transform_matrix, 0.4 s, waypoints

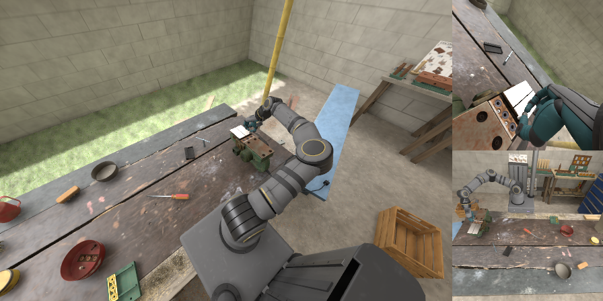R 391 -366 974, -13 2 -99, 98 13 -13, 3, tips 15 26 90, 16 47 91, 6 37 57. Base. Head -38 52. Camera -2 111 1560, 49 -39 -78, -62 -78 0
matrix: -0.125 0.983 -0.131 0.391 0.991 0.129 0.023 -0.366 0.039 -0.127 -0.991 0.974; gripper: 0.003; thumb: 0.015 0.026 0.090; index: 0.016 0.047 0.091; middle: 0.006 0.037 0.057
base: 0.000 0.000 0.000
head: -0.669 0.899

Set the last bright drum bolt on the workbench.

matrix: 0.358 0.932 -0.047 0.433 0.933 -0.355 0.062 -0.319 0.041 -0.066 -0.997 0.985; gripper: 0.000; thumb: 0.015 0.029 0.089; index: 0.016 0.044 0.090; middle: 0.005 0.037 0.057
head: -0.667 0.899
